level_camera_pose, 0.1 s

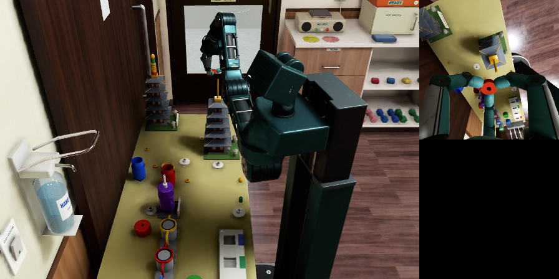R 7 691 1467, 0 100 0, 64 -1 -77, 22, tips 0 -20 135, 16 9 135, -17 10 136. Base. Camera 1808, -1 57 82, 100 1 0
R502673617500600500564499423022t500500500i500500500m500500500 B500500500

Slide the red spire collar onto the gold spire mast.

R506676618500600499561499420007t500505497i491495494m510494494
